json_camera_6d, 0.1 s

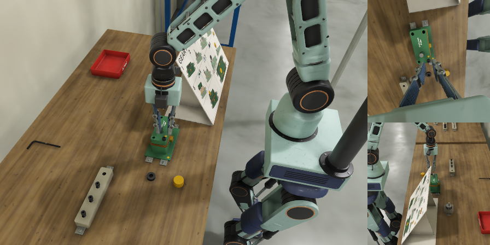R -61 15 932, -4 69 72, 99 11 -5, 22. Base. Camera 822, 3 -69 -72
{"arm": {"position": [-0.061, 0.015, 0.932], "rotation": [0.113, -0.716, 0.688, 0.993, 0.107, -0.052], "gripper": 0.022}, "base": [0.000, 0.000, 0.000]}

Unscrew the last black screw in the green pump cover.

{"arm": {"position": [-0.061, 0.026, 0.944], "rotation": [0.174, -0.709, 0.683, 0.984, 0.151, -0.095], "gripper": 0.022}, "base": [0.000, 0.000, 0.000]}
